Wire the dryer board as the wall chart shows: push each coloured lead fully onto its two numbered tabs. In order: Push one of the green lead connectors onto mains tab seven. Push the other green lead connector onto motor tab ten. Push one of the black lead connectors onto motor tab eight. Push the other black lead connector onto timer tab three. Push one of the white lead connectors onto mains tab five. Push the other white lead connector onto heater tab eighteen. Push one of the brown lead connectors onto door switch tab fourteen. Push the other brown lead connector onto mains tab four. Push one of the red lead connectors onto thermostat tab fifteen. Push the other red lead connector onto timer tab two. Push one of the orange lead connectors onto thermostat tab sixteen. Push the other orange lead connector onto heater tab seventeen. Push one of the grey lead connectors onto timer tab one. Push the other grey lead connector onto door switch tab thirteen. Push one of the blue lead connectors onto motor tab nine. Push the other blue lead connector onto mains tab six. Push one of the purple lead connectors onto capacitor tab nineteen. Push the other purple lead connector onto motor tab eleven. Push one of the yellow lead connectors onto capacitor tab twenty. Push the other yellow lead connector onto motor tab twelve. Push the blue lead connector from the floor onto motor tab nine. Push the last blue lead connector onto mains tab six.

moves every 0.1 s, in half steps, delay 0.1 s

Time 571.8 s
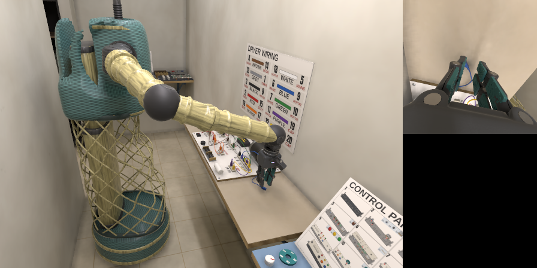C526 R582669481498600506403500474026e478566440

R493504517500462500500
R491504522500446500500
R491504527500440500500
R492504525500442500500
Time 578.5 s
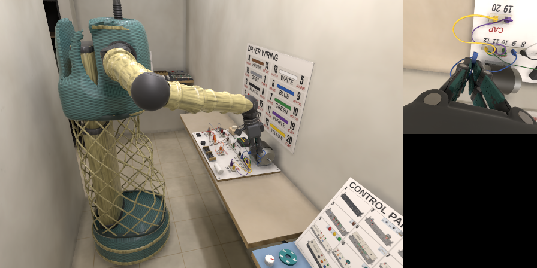C526 R576645512529596504488500599007e471556436

R504448623504488480500
R504448628506498481500e552496531
R506448629506500481500e560500539
R506450629506500481500e564494543
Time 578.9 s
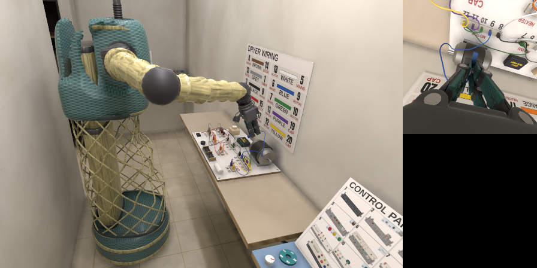C526 R577634537541590511474500596007e479553441

R504448628506500481500e569486552
R503450630506500481500e570490554
R499462628507500479500e572498561
R486504605507500475500
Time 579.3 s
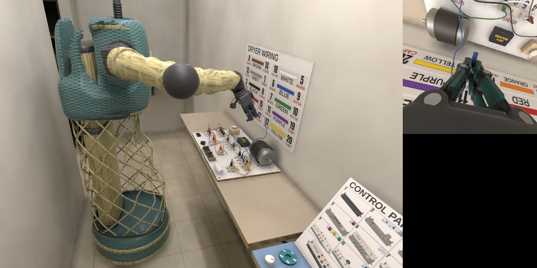C526 R578623565554583514474500597007e494551452

R465554576508500471500
R452596531510500472500
R448618499508500475500e480602485
R448624484506500476500e468608478
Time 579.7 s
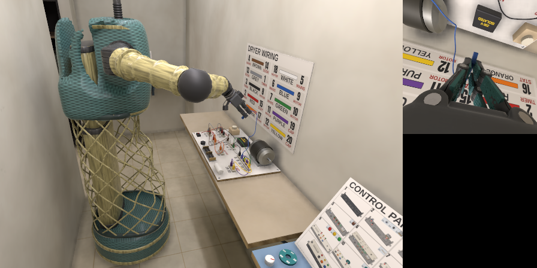C526 R572631582569571518474500597007e503559459

R452620484504500480500e470596485
R465604489504500485500e476578494
R476588494502500490500e485562500
R489560495
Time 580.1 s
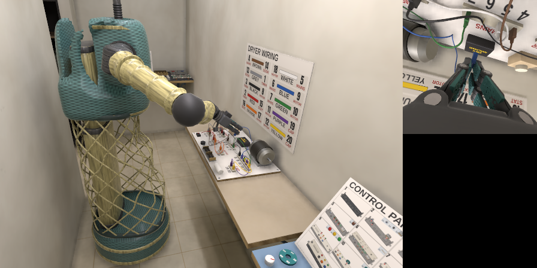C526 R563656580578559521474500597007e498580457

R495538496
R499518497
hold
hold
